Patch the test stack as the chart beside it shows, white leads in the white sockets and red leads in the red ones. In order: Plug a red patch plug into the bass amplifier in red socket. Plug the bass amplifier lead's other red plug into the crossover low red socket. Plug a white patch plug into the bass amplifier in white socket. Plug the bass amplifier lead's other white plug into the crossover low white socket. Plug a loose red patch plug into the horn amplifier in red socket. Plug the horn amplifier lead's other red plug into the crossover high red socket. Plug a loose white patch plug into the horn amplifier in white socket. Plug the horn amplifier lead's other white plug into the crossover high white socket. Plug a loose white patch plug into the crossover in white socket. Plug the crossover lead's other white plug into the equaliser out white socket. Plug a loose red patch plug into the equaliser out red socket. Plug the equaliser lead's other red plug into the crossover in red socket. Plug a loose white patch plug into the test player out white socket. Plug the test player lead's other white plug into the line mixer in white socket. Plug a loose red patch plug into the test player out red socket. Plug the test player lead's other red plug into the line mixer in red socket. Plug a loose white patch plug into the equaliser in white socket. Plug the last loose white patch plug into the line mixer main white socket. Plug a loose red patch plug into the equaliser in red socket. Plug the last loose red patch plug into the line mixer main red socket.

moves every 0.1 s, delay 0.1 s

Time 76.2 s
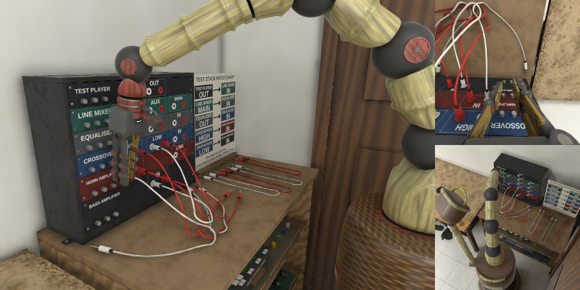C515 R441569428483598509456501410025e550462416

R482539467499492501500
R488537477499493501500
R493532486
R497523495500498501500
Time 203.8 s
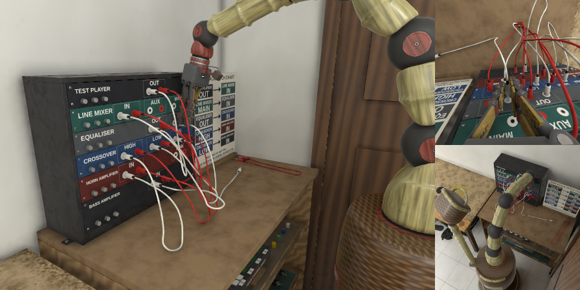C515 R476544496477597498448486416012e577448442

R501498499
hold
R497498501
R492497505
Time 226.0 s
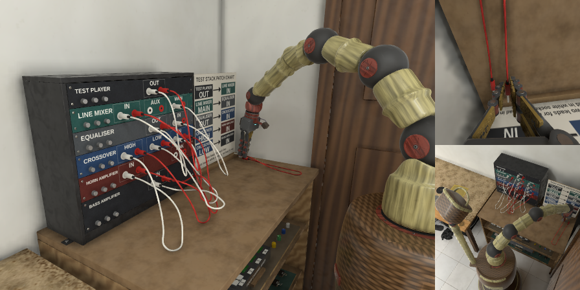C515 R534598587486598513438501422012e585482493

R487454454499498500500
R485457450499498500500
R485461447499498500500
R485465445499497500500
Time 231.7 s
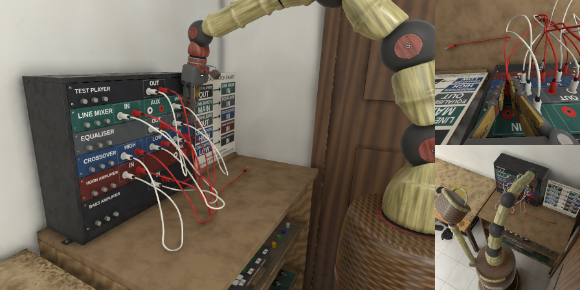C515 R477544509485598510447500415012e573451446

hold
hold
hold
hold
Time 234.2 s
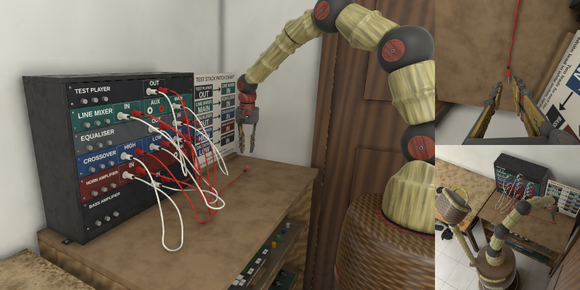C515 R534587558505598517404500529024e582464472

R501508500
hold
R500499499
hold
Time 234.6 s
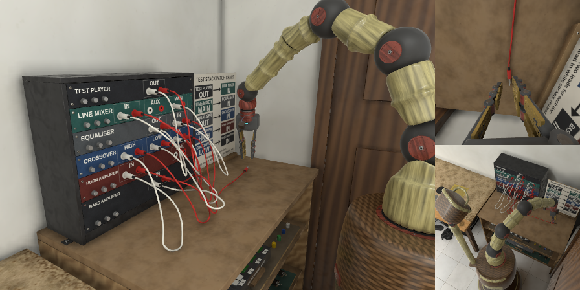C515 R535593558506598518405500533024e581467474

hold
hold
R498507496
R495516493
R495524491500500499500
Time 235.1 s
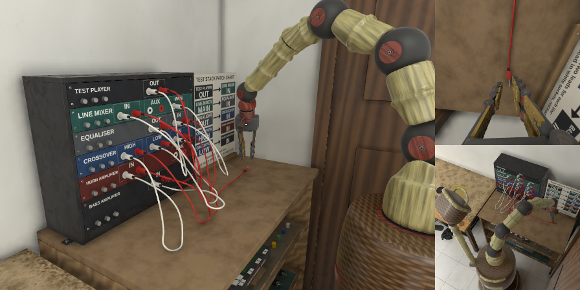C515 R534595558506598518405500533024e581467474

R495523494
R498522496
R499519497
R501512498
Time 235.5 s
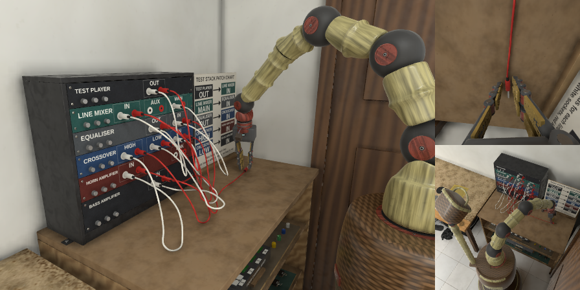C515 R532605556507598518405501533024e577472476

R501506498
R501502499
hold
hold
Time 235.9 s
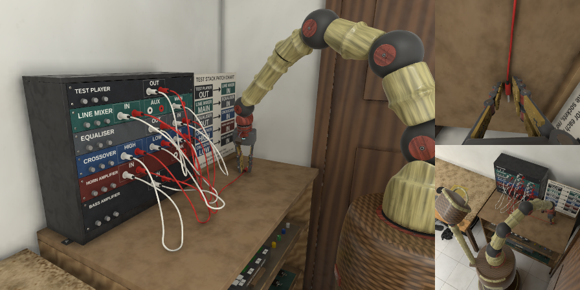C515 R533608556506598518405500533024e576474477

R501500499500500500476
hold
R501500499
hold
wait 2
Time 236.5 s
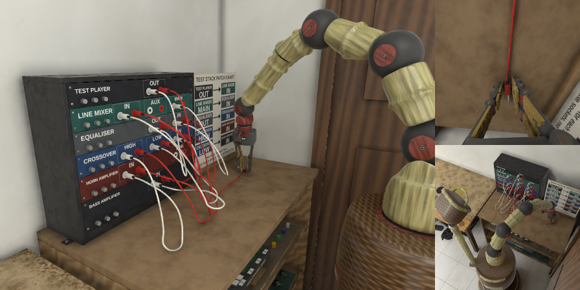C515 R532608556506598518405500533019e576474477

hold
hold
hold
hold
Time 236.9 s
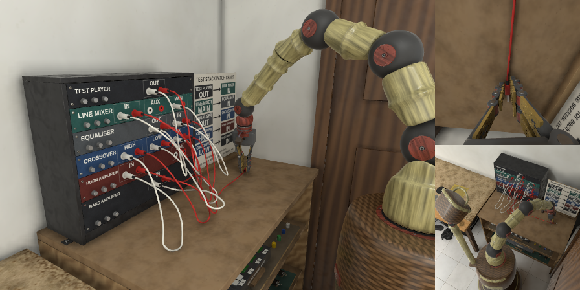C515 R532608556506598518405500533013e576474477

R501493498500499500500
R501483498500498500500
R499467496500494500500
R497453490500487500500
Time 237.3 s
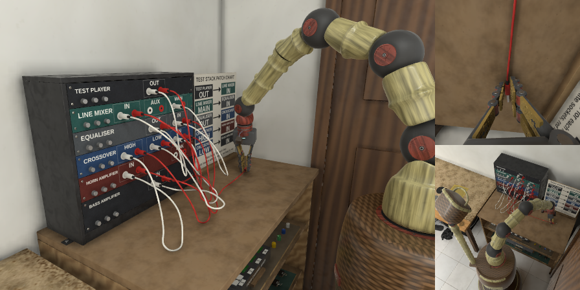C515 R532606556506598518405500531012e577473476

R495445481500480500500
R492443473500476500500
R489445467500475499500
R486447463499474499500
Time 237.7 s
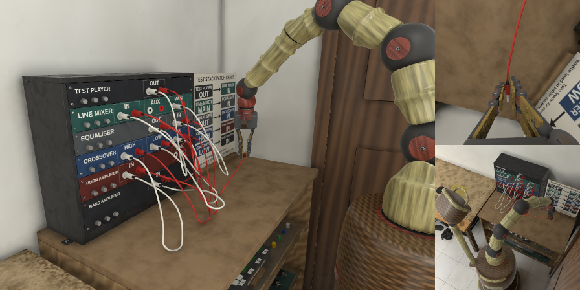C515 R530587549501598520400500508012e583460466

R485450460499474499500
R483451459499474500500
R482452458499474500500
R480453457499474500500
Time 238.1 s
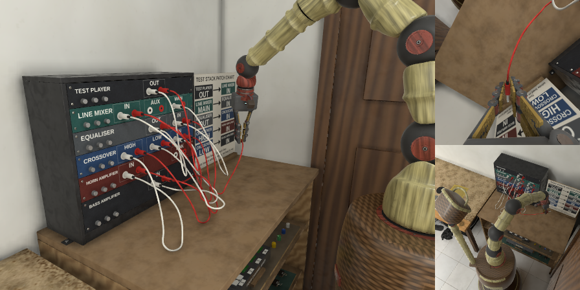C515 R524567534495598519404501472012e589449451

R478456456499474500500
R475457456499474500500
R472457457499474500500
R469458459499474500500
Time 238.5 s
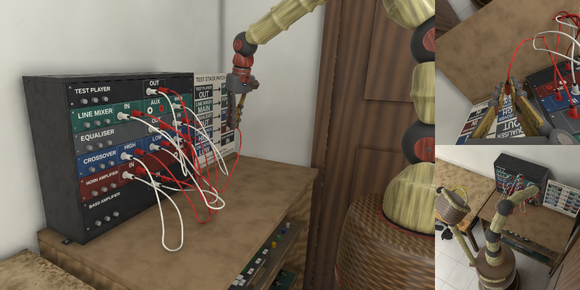C515 R516549517489598516420501440012e594442439

R465461463499477500500
R461466469499481500500
R461473480499487500500
R465483491
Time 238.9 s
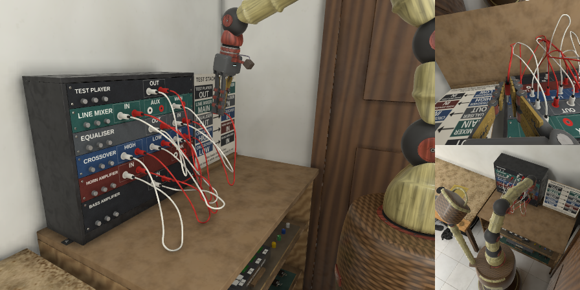C515 R502534503485598512442501418012e594440434

R473490500
R481495505
R489497505
R495498502
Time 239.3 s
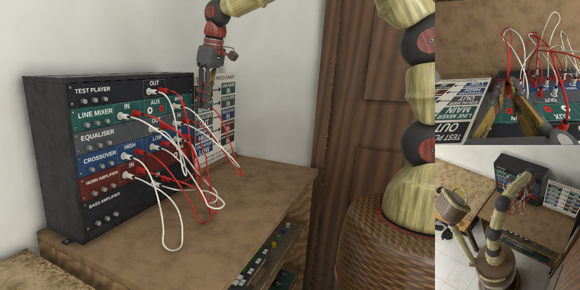C515 R490530501485598510447500415012e586442437

hold
hold
hold
hold
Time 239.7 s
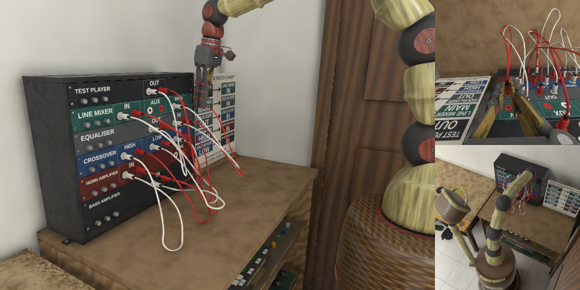C515 R489530502484598510447500415012e585443438

hold
hold
hold
hold
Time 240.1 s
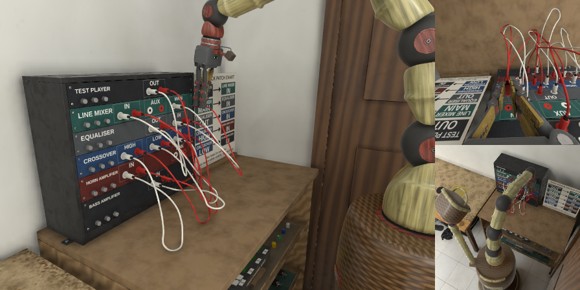C515 R489530502484598510447500415012e585443438

hold
R497497502501500500500
R492497505
R490497506
R491499505
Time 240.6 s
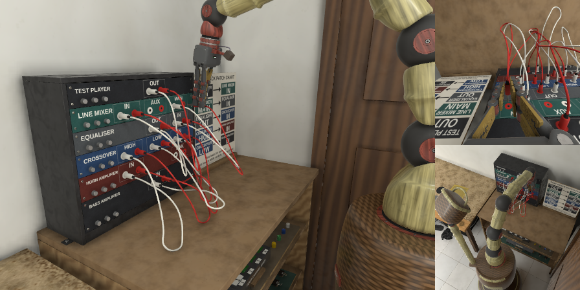C515 R487529503484598511447501415012e584443438

R493498504
R494498503
R496497502
hold
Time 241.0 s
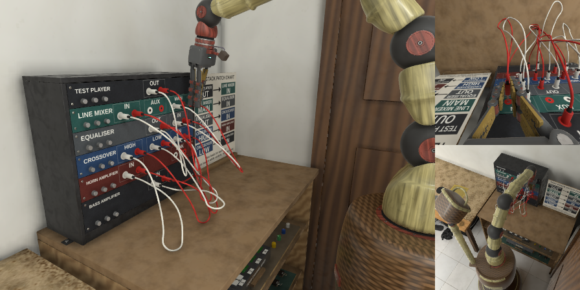C515 R483529505485598510447501415012e581445440

hold
hold
hold
R495498503
R490497507
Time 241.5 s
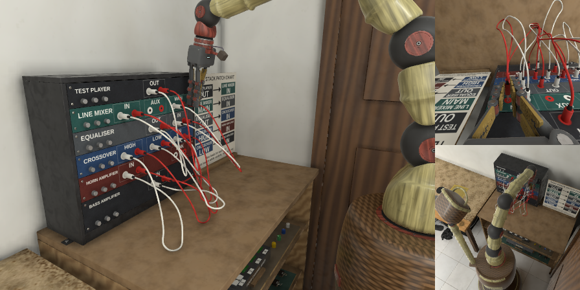C515 R483529506484598511447501415012e580446441

R486498509
R486498509
R486497508
R487496508
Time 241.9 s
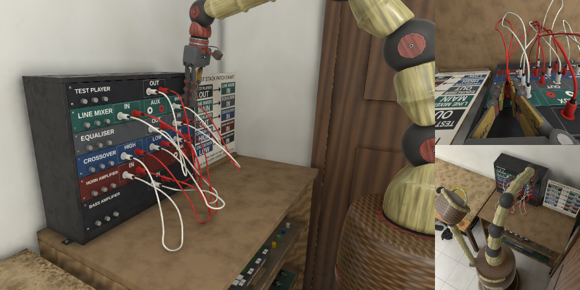C515 R479529508486599510447501415012e575449444

hold
hold
R496497503502500503500
R499498501
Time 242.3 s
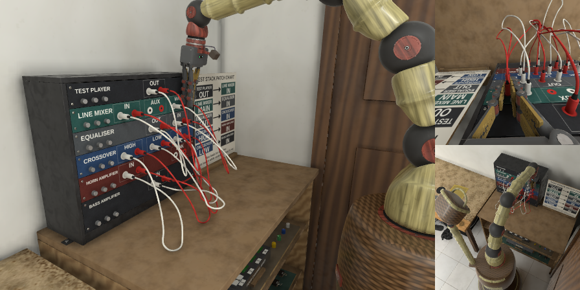C515 R477529509487599509447501415012e572451446

R500498500
hold
hold
hold
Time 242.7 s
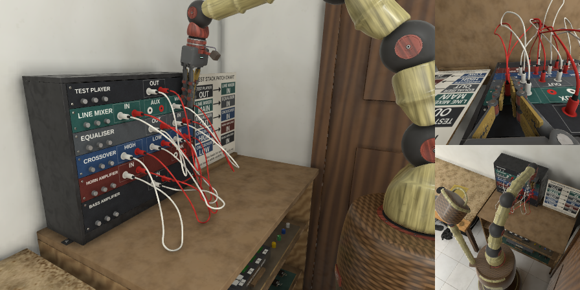C515 R477530509486598510447501415012e574450445

hold
hold
hold
hold
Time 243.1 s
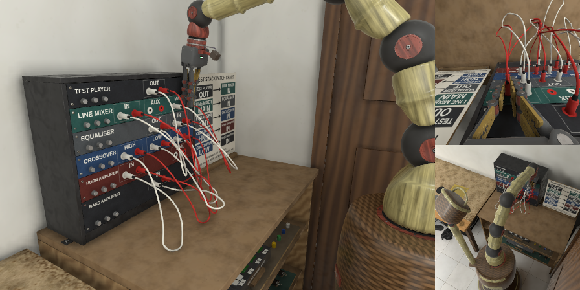C515 R477530509486598510447501415012e574449445

R501498499
R502498499501500501512
hold
hold
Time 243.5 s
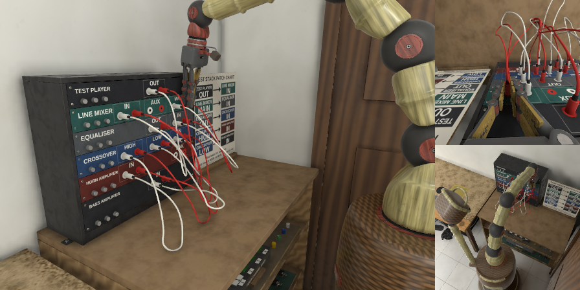C515 R477530509485598510447501415012e575449444

R502498498
hold
hold
hold
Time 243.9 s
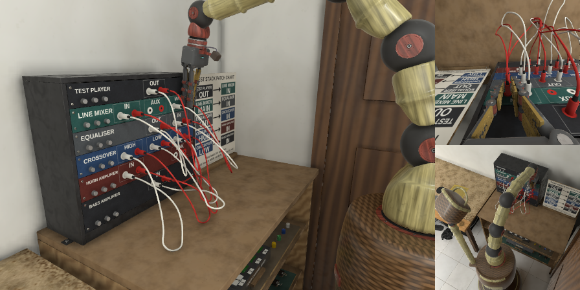C515 R478530509485598511447501415022e575449444

hold
R502497499
R506490496
R513481492
R525471483
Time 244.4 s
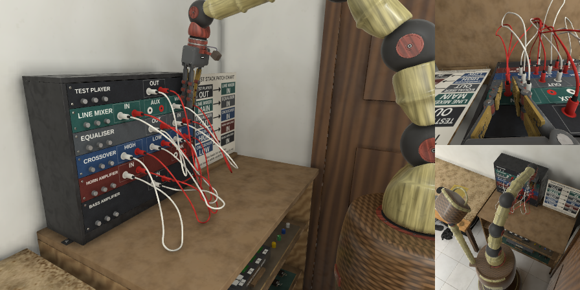C515 R478529509485598511447501415024e576448443

R537468476
R547475470
R552487467
R546497471
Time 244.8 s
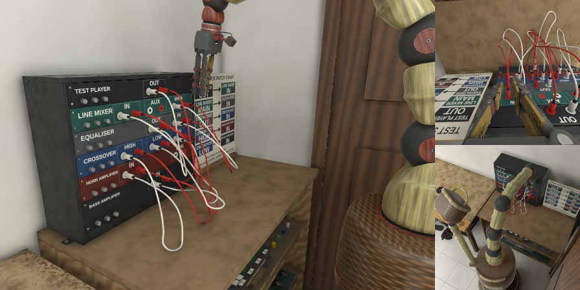C515 R491518501484598511447501415024e590440435

R536499477
R525501484
R517500489
R509499494
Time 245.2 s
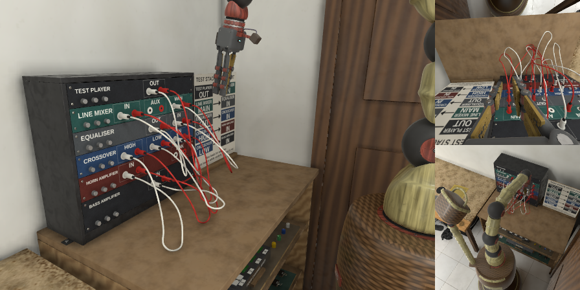C515 R507518491484598511447501415024e604435425

hold
hold
R501499500
hold
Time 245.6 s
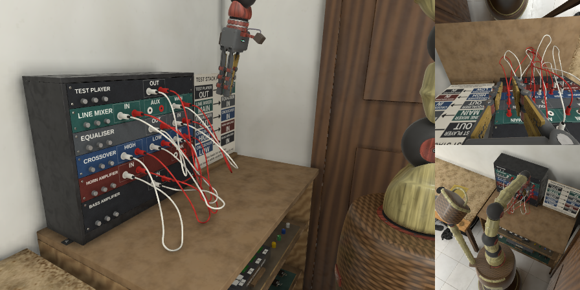C515 R509518490485598511447501415024e605435424

hold
hold
hold
hold
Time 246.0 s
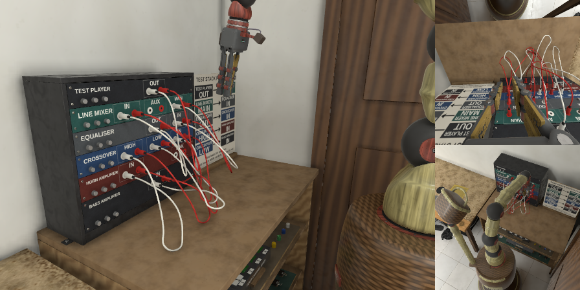C515 R509518490485598511447501415024e605435424

hold
hold
hold
hold
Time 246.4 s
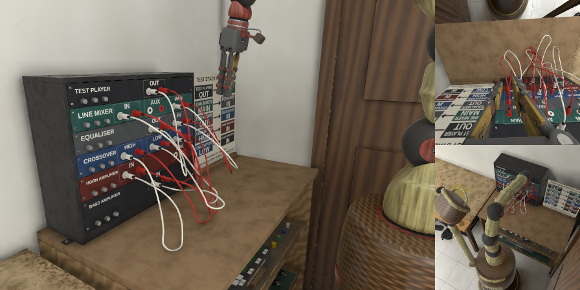C515 R509518490485598511447501415024e605435424

done
